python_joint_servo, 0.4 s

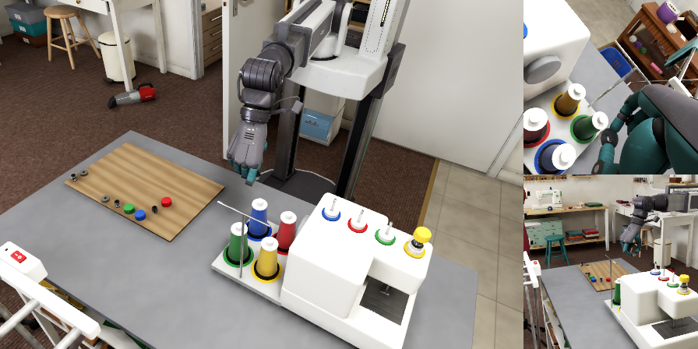R joints -14 92 82 2 -66 -6, 658 172 236, -18 -7 -98, 93 32 -19, 2, tips 18 31 105, 19 63 105, 7 33 72, -8 29 66, -17 31 58. Torso joints 694. Base. Camera 1201 523 798, -65 -39 -65, -56 82 6
arm.servo_j([-0.242, 1.606, 0.082, 0.041, -1.153, -0.100])
arm.gripper.move(0.002)
arm.move_thumb(0.018, 0.031, 0.105)
arm.move_index(0.019, 0.063, 0.105)
arm.move_middle(0.007, 0.033, 0.072)
arm.move_ring(-0.008, 0.029, 0.066)
arm.move_little(-0.017, 0.031, 0.058)
torso.move(0.694)
base.move(0.000, 0.000, 0.000)

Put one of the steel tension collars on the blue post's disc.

arm.servo_j([-0.381, 1.654, 0.112, 0.051, -1.210, -0.104])
arm.gripper.move(0.000)
arm.move_thumb(0.018, 0.034, 0.102)
arm.move_index(0.020, 0.059, 0.103)
arm.move_middle(0.007, 0.033, 0.071)
arm.move_ring(-0.009, 0.029, 0.063)
arm.move_little(-0.016, 0.031, 0.059)
